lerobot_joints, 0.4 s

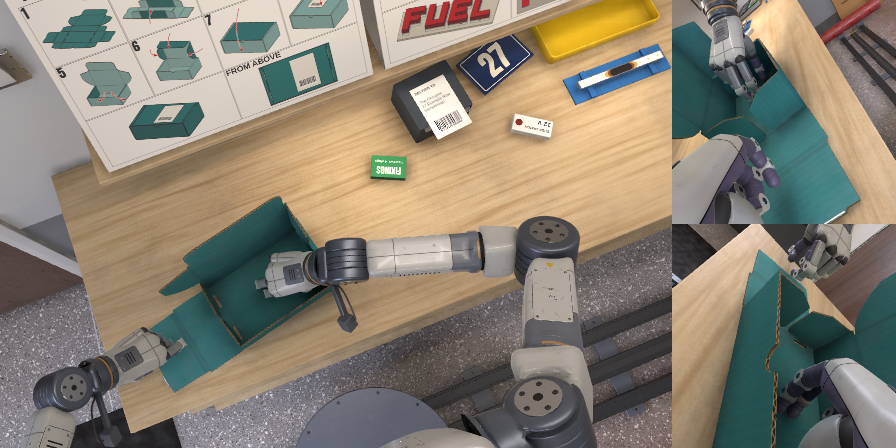R joints 41 37 -72 108 46 -49 -10, 455 -35 18, 17 -3 -98, 29 96 2, 49, tips 15 13 124, 23 76 125, 6 79 125, -10 40 66, -21 39 59. L joints 40 62 -67 97 109 -49 -74, 440 239 20, 1 -10 -99, -10 99 -10, 25, tips 16 -19 106, 16 -74 108, 6 -44 74, -10 -40 66, -21 -39 59. Torso joints 795. Base. Camera 220 -25 1332, 22 -11 -97, -48 -87 -1
{"right_j1.pos": 40.6, "right_j2.pos": 37.1, "right_j3.pos": -71.8, "right_j4.pos": 107.7, "right_j5.pos": 46.1, "right_j6.pos": -48.9, "right_j7.pos": -10.3, "right_grip.pos": 51, "right_thumb_x.pos": 14.6, "right_thumb_y.pos": 13.3, "right_thumb_z.pos": 124.3, "right_index_x.pos": 22.9, "right_index_y.pos": 75.6, "right_index_z.pos": 125.0, "right_middle_x.pos": 5.9, "right_middle_y.pos": 78.8, "right_middle_z.pos": 125.4, "right_ring_x.pos": -9.7, "right_ring_y.pos": 40.4, "right_ring_z.pos": 66.1, "right_little_x.pos": -20.9, "right_little_y.pos": 38.7, "right_little_z.pos": 59.1, "left_j1.pos": 39.9, "left_j2.pos": 62.4, "left_j3.pos": -67.3, "left_j4.pos": 96.8, "left_j5.pos": 109.0, "left_j6.pos": -49.0, "left_j7.pos": -73.5, "left_grip.pos": 26, "left_thumb_x.pos": 16.1, "left_thumb_y.pos": -19.3, "left_thumb_z.pos": 106.3, "left_index_x.pos": 16.4, "left_index_y.pos": -74.1, "left_index_z.pos": 107.5, "left_middle_x.pos": 6.2, "left_middle_y.pos": -43.5, "left_middle_z.pos": 74.0, "left_ring_x.pos": -9.9, "left_ring_y.pos": -40.3, "left_ring_z.pos": 65.6, "left_little_x.pos": -21.3, "left_little_y.pos": -38.8, "left_little_z.pos": 59.4, "t1.pos": 795.2, "forward.pos": 0.0, "left.pos": 0.0, "turn_left.pos": 0.0}

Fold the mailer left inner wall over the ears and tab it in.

{"right_j1.pos": 40.1, "right_j2.pos": 36.5, "right_j3.pos": -72.6, "right_j4.pos": 105.6, "right_j5.pos": 45.8, "right_j6.pos": -48.4, "right_j7.pos": -11.2, "right_grip.pos": 54, "right_thumb_x.pos": 15.7, "right_thumb_y.pos": 16.4, "right_thumb_z.pos": 124.3, "right_index_x.pos": 25.0, "right_index_y.pos": 85.6, "right_index_z.pos": 126.2, "right_middle_x.pos": 5.8, "right_middle_y.pos": 79.0, "right_middle_z.pos": 125.4, "right_ring_x.pos": -9.9, "right_ring_y.pos": 40.6, "right_ring_z.pos": 65.9, "right_little_x.pos": -20.7, "right_little_y.pos": 38.7, "right_little_z.pos": 59.1, "left_j1.pos": 40.1, "left_j2.pos": 60.6, "left_j3.pos": -69.2, "left_j4.pos": 93.4, "left_j5.pos": 110.2, "left_j6.pos": -48.1, "left_j7.pos": -76.4, "left_grip.pos": 26, "left_thumb_x.pos": 16.1, "left_thumb_y.pos": -19.3, "left_thumb_z.pos": 106.2, "left_index_x.pos": 16.2, "left_index_y.pos": -74.3, "left_index_z.pos": 107.6, "left_middle_x.pos": 5.7, "left_middle_y.pos": -44.0, "left_middle_z.pos": 74.7, "left_ring_x.pos": -9.9, "left_ring_y.pos": -40.5, "left_ring_z.pos": 65.7, "left_little_x.pos": -21.0, "left_little_y.pos": -38.8, "left_little_z.pos": 59.4, "t1.pos": 794.1, "forward.pos": 0.0, "left.pos": 0.1, "turn_left.pos": 0.0}
